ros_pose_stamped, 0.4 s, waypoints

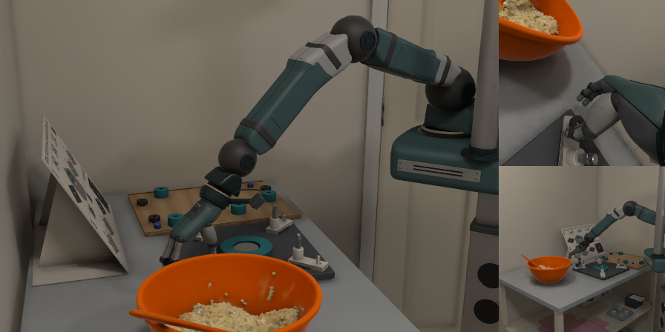R 371 639 48, 0 0 -100, 46 89 0, 57, tips 14 8 124, 24 79 125, 7 79 125. Base. Camera -314 1590 606, 48 -83 -28, -86 -50 0
pose: {position: {x: 0.3714, y: 0.6389, z: 0.0476}, orientation: {x: -0.235, y: -0.972, z: 0.000, w: 0.000}}
gripper: {position: 0.0565}
thumb: {thumb_x: 0.0137, thumb_y: 0.0077, thumb_z: 0.1242}
index: {index_x: 0.0243, index_y: 0.0791, index_z: 0.1252}
middle: {middle_x: 0.0066, middle_y: 0.0792, middle_z: 0.1252}
base: {forward: 0.0000, left: 0.0000, turn_left: 0.000}

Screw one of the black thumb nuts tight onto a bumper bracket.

pose: {position: {x: 0.3799, y: 0.6601, z: 0.0476}, orientation: {x: -0.243, y: -0.970, z: -0.003, w: 0.000}}
gripper: {position: 0.0468}
thumb: {thumb_x: 0.0154, thumb_y: 0.0185, thumb_z: 0.1242}
index: {index_x: 0.0243, index_y: 0.0787, index_z: 0.1252}
middle: {middle_x: 0.0066, middle_y: 0.0787, middle_z: 0.1251}
base: {forward: 0.0009, left: 0.0000, turn_left: 0.001}
